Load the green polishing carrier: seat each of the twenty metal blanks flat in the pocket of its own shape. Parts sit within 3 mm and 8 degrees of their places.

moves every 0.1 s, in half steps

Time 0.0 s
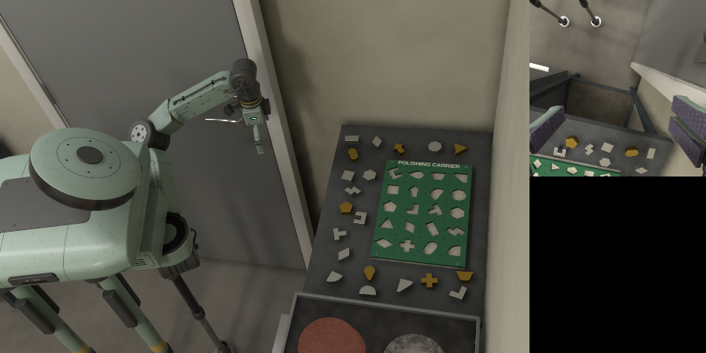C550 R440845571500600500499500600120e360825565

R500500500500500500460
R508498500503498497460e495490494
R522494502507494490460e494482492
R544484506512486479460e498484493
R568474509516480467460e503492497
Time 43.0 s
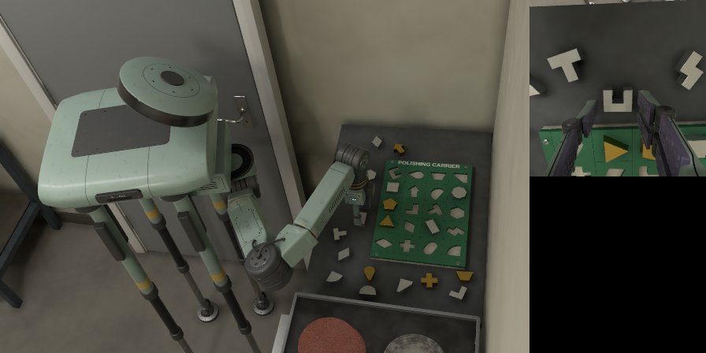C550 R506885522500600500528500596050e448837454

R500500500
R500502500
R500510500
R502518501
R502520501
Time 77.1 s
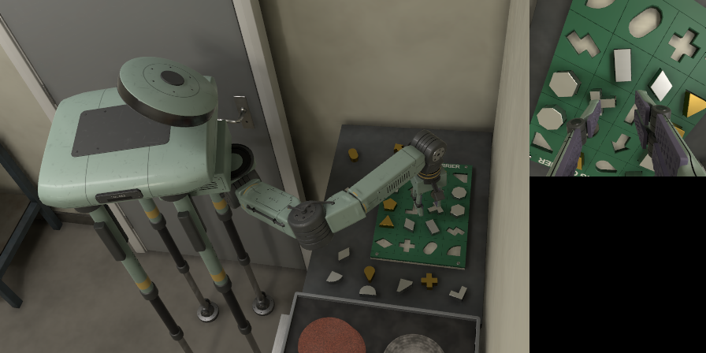C550 R552879518500600500402500479043e474825472

R412488445499528502500e415490448
R406496442501530502500e415520442
R408500442501530502500e411522447
R410500443501530502500e404508458
R410500443499528502500e401500467
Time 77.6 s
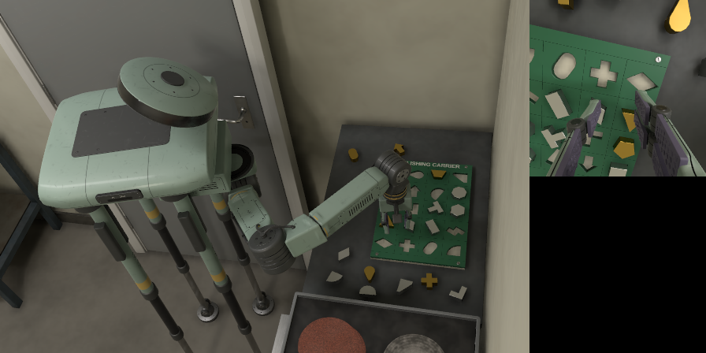C550 R528877502501600500400501507043e449826458

R412500443499528502500
R410502443501528502500
R410502445501528502500
R410506445499528502500
R410512443499530502500
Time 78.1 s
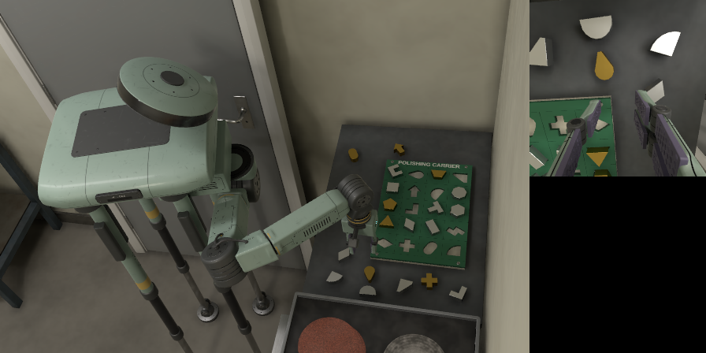C550 R503878487501600500405501533043e420826453

R410522443501530502500e393522504
R416528446501528502500e400528509
R435528458499520502500
R458522473499512502500
R481514486499506502500
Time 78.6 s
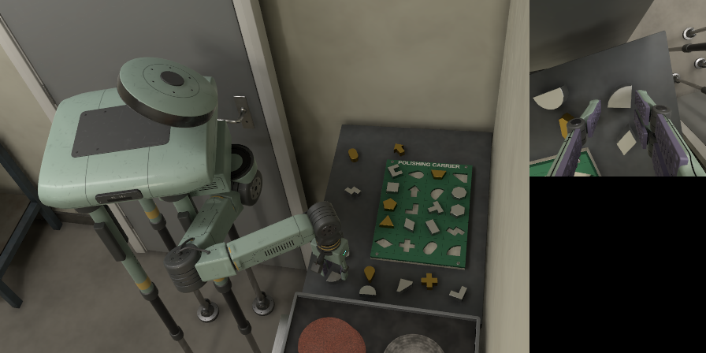C550 R484884474500600500415500552043e396831455

hold
R500502500
hold
hold
hold
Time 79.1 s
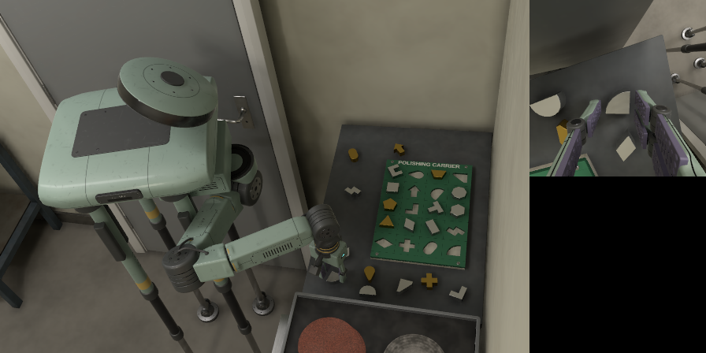C550 R484885474500600500415500553043e396832455

R500510500
R499518502
R501520502
R502516501
R500512500
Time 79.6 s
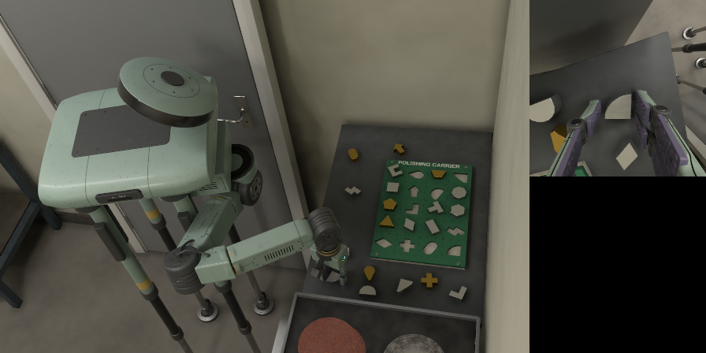C550 R484889474500600500415500553043e396833455

R498506499500498500485
R500502500
hold
R500500500
hold
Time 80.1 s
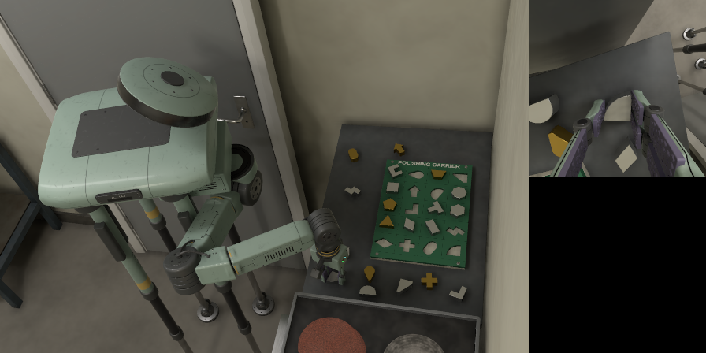C550 R484890474500600500415500552032e396833454

hold
R500498500500500500493
R500484500500500500504
R502468501
R510458503500490500500
R522454504500474500500
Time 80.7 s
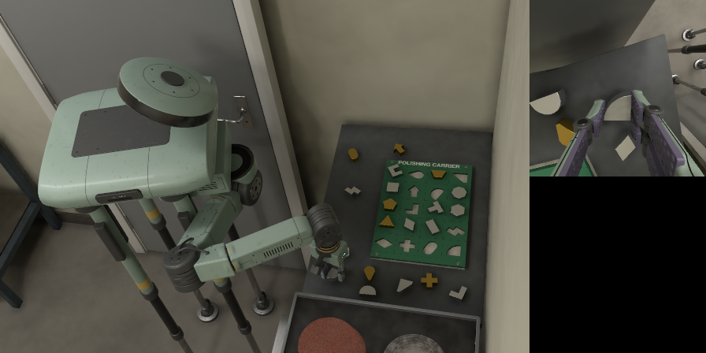C550 R484884474500600500413500550032e397831455

R538462505500454500500
R552476507500438500500
R560486509500432500500
R562494510500428500500e572522481
R557498510500430500500e565522485
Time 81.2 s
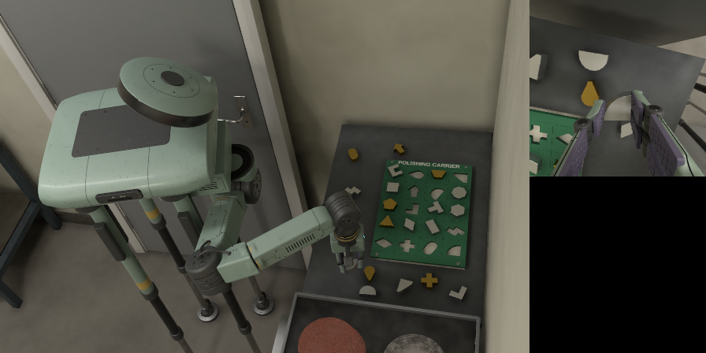C550 R498877476499600500400499496032e413833451

R559500511501430498500e562504495
R560500509499430498500e555486503
R560500509499428498500e558496502
R558500508501430498500
R560500509500428500500
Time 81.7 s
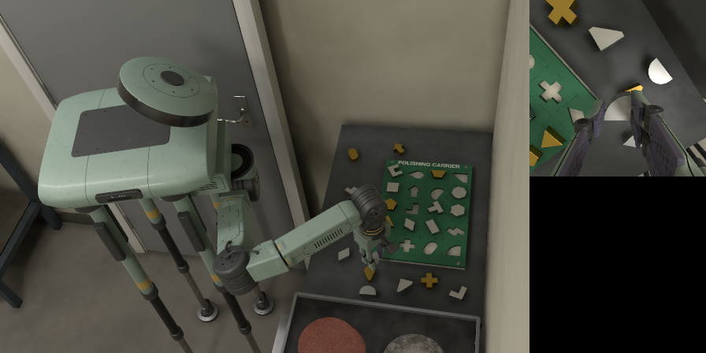C550 R514877479500600501425500434032e430834451

R560500509498428499500
R559500511499428498500e552486513
R558500508501430498500e549480516
R558498508501430498500e554500514
R560500509501428498500
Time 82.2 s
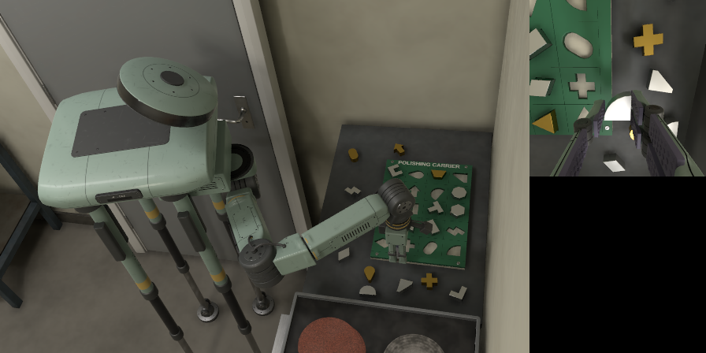C550 R531877482500600501483501402032e446833454

R560500509498428499500
R560500509498430499500
R560500509499430498500
R557500510501430498500e549496525
R557500510501428498500e548484528
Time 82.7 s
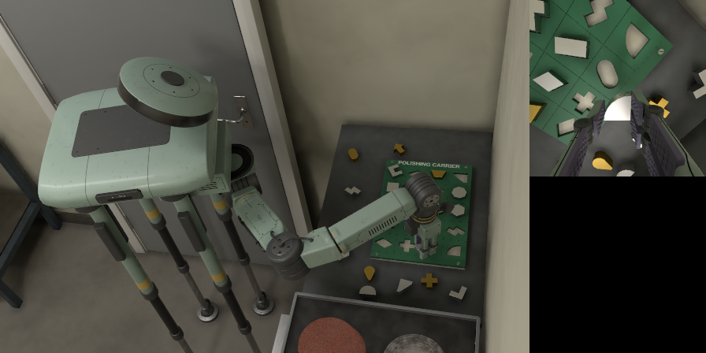C550 R547878485499600501548501412032e462835460

R560502509499428498500e550494529
R560506509499428498500e552506530
R560514509500428500500
R556518508498432499500
R542518506499450498500
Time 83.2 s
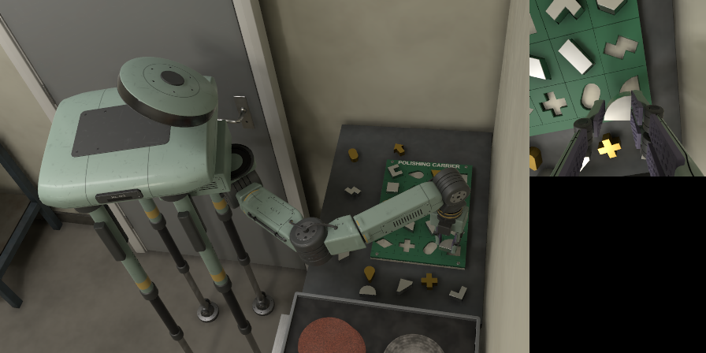C550 R563880487499600500592501461032e477837469

R528516504499466498500
R514510502501482498500
R504502501
hold
hold
